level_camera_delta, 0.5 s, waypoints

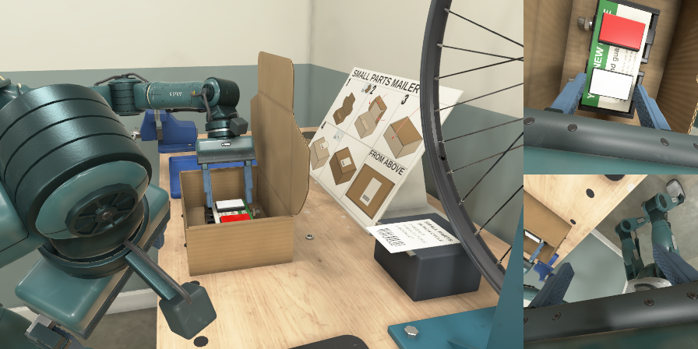R -136 232 307, -19 80 57, -40 46 -79, 110. L -65 322 708, 9 93 -37, -97 0 -22, 66. Base. Camera 373, 0 36 93, 100 0 0

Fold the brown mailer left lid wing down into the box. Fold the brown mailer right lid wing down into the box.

R543444612469504508500 L500500500500500500500 B500500500
